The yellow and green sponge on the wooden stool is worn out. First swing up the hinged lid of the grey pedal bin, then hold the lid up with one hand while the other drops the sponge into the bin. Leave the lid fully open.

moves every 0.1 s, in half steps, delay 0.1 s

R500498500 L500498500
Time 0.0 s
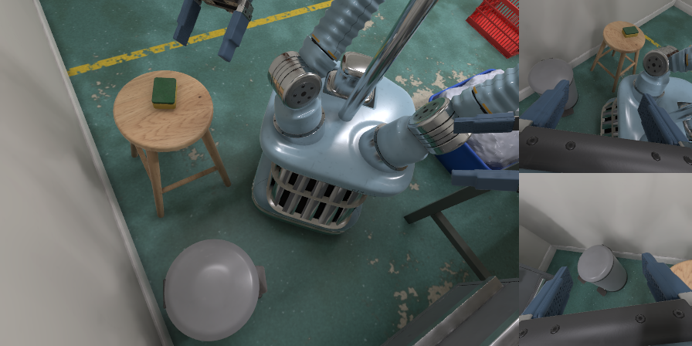C564 R486592350467557425420526555094e581570416 L589586305424560526535503593094e674561357

R497504505500498500500 L496512495500498500500
R491514513501496503500 L489534488499496497496
R484528523502494504500 L481560478499492494500
R480540530502492504500 L475582469499488494496
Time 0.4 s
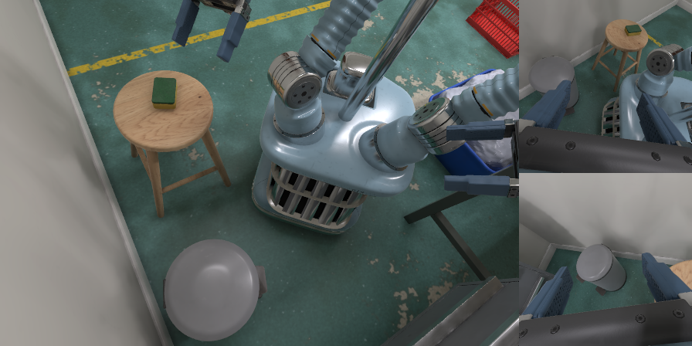C564 R485594352468557424419525553094e580570417 L587591303425561525534503594090e673560356

R475550534502488504500 L473594465499488494500
R472556539503488507500 L470598465498488496497
R470560545503488507500 L469600464499486497500
R470560545503488507500 L467600463498486499496
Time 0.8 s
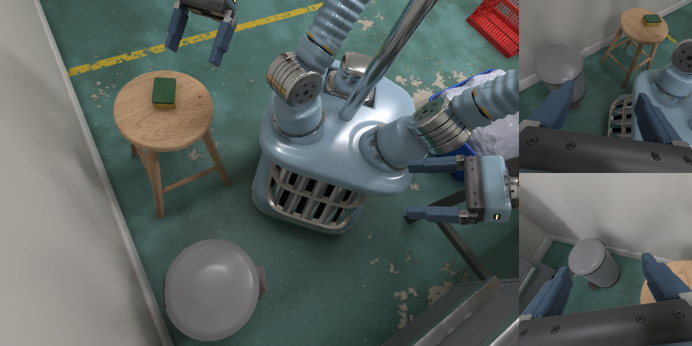C564 R480605359472557423414521547094e574570424 L581611296425563518526502597083e670559351

R471560543503486507500 L466598465498488499500
R471558543504486508500 L465596467499488502496
R470558545504488508500 L464594468499488504500
R471556543503488507500e453510534 L462594470499488504495
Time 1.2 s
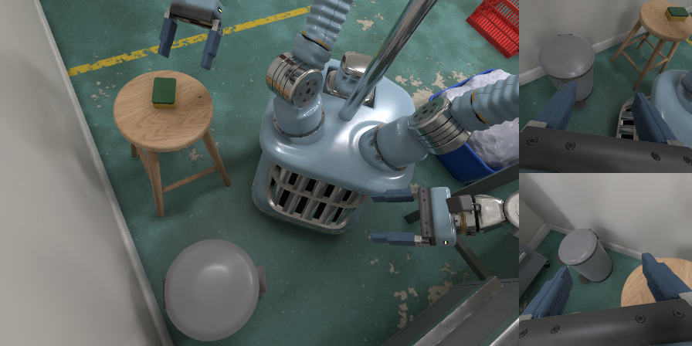C564 R473618368477557421409516538094e565571431 L574631288423563512518502598075e663559340

R473558544503488507500e452514535 L461592469498490506500
R473556544503488507500e452514533 L460590470498490506496
R473556544503488507500e449514529 L461588469499488509500
R471556543503488507500e449516529 L460588470501488510495
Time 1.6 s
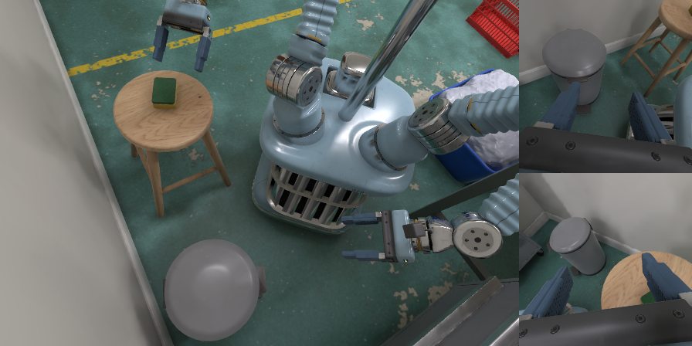C564 R467630377482556419405511529094e555574438 L566651282420560507511503599066e654561324

R474556543503488507500e451520530 L462588470501488510500
R474556543504488508500e451524530 L464588471499488509496
R474554543503488507500e452528528 L467586470499488509500
R474552543503488507500e454530529 L468584469500488507496
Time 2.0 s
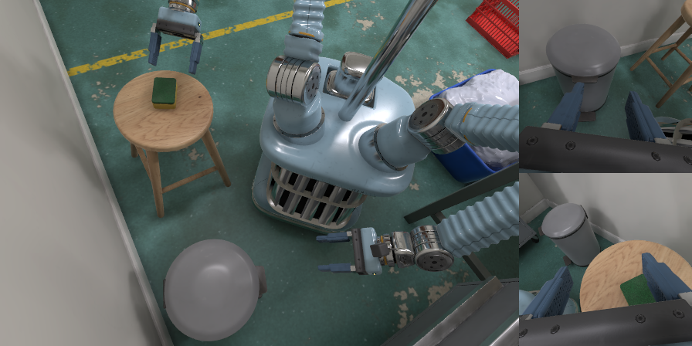C564 R462643386486557419402506520094e544578445 L558670276416554500503503600057e645571306

R475550541503490507500e458532527 L470584470500486507500
R477546538503490507500e462532525 L474584470500486507497
R482538531502492504500e469530520 L478586471501486506500
R486528524502494504500 L480584469502486504500
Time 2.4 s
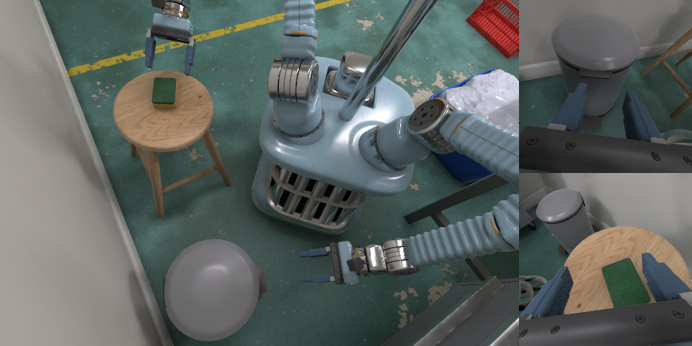C564 R456654394490557418401501512094e535586451 L552688270414551494494502600050e637585291

R493516514 L483574474502486501500
L489558481502488501500
L495534487
R502496501 L497510493500496500497
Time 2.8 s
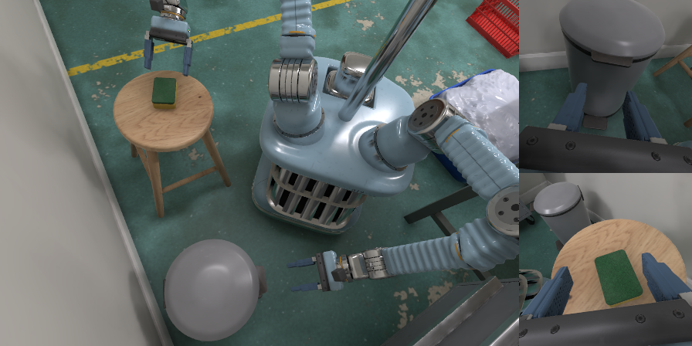C564 R455657397491557418401500511094e532589453 L549703266414550488486500599050e630599282

L499498497500498500497
L500496500
hold
hold
hold
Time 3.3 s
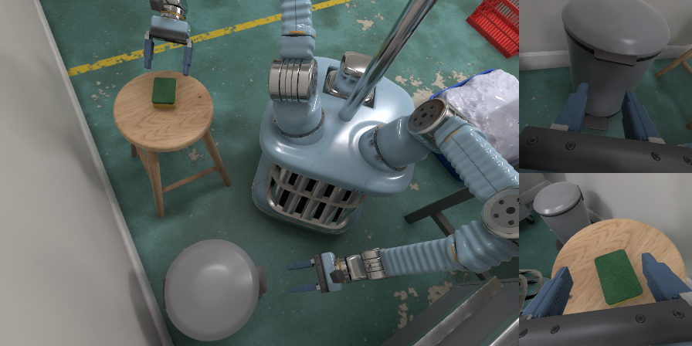C564 R455657397491557419401500511094e532589453 L548704265415550487485500599047e629601282

hold
hold
R502494501 L502494501
R502492501
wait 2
R502498501 L498496499
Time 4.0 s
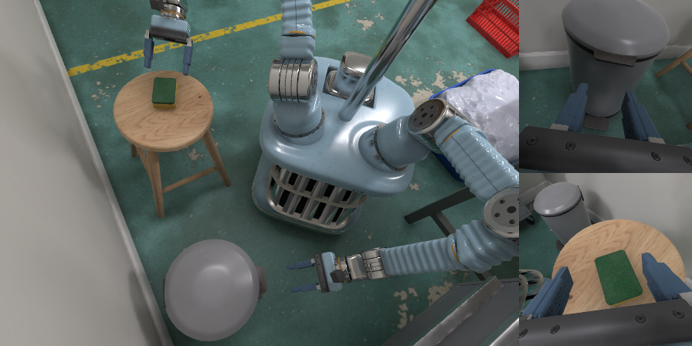C564 R455656397491557419401500511094e532589453 L548703265415550487485500599047e629600282

R497512498 L486500500
R492528494 L467506502
R486546488 L452512504
R485556483 L445516504
